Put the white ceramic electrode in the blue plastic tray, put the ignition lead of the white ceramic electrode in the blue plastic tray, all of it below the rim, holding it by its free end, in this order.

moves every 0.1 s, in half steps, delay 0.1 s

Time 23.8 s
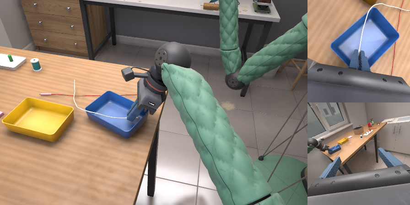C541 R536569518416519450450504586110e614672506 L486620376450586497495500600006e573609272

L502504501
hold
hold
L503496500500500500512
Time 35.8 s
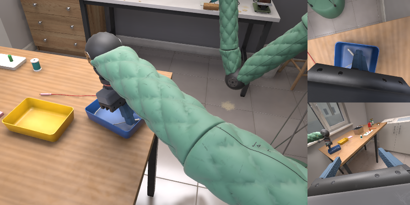C541 R536568518416519450450504586110e614672506 L487619370526596488439507421000e555563280

hold
hold
hold
hold
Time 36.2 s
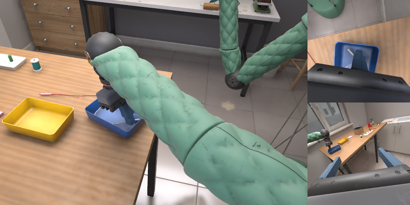C541 R536568518416519450450504586110e614672506 L488619370526596488439507421000e555563280

hold
hold
hold
hold
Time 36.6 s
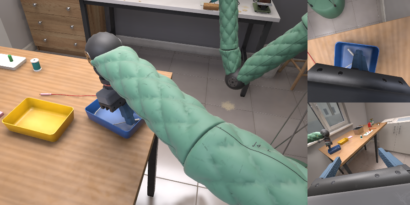C541 R536568518416519450450504586110e614672506 L488619370526596488439507421000e555563280

hold
hold
L503498500500500500513
hold
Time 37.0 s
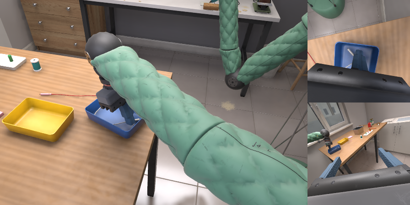C541 R536568518416519450450504586110e614672506 L488619370526596488439507421000e555563280

hold
L502496501
hold
L502492504
L502482501
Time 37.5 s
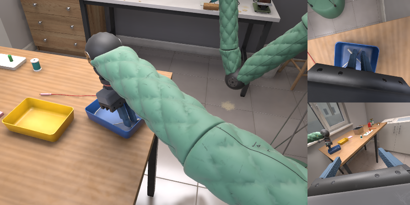C541 R536568518416519450450504586110e614672506 L488619370526596488439507421013e555563280

L501464480e501482496
Re501502496 L502444463500500500503
L507418470500500500503
L516402490502498501509
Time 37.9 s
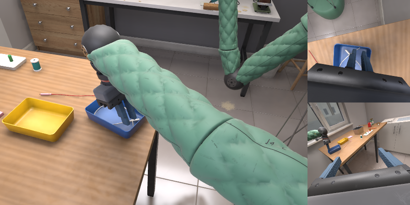C541 R536568518416519450450504586110e613671506 L488608365526596488439507421016e558556277

L534404497502490504500e512458486
L552404497502478507515
L574416496504464511500
L582430496506456515510
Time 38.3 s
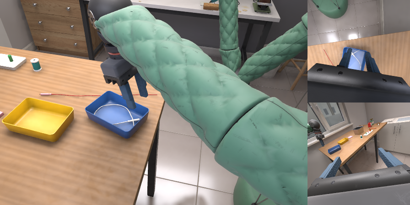C541 R536569518416519450450504586110e614672506 L497590365522597493451505413040e563548269

R503498500 L576444496506456515500
L559456498504466511500
L533476501502482504500
L512492502
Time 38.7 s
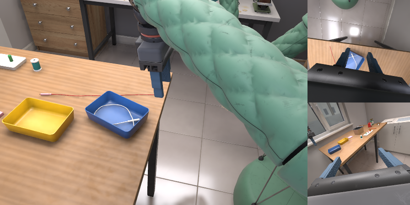C541 R536568518416519450450504586110e614672506 L509582364514599500472504404050e571546260

R500498503
L502498501
hold
hold
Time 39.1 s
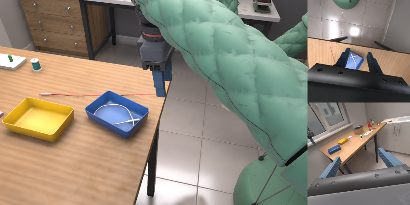C541 R536568518416519450450504586110e614672506 L509582364515599500472505404050e571546260

L503496503
L502496504
hold
R502498501
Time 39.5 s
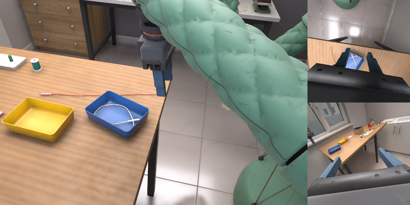C541 R536568518416519450450504586110e614672506 L509582364515599500472505404050e571546261

hold
hold
hold
hold
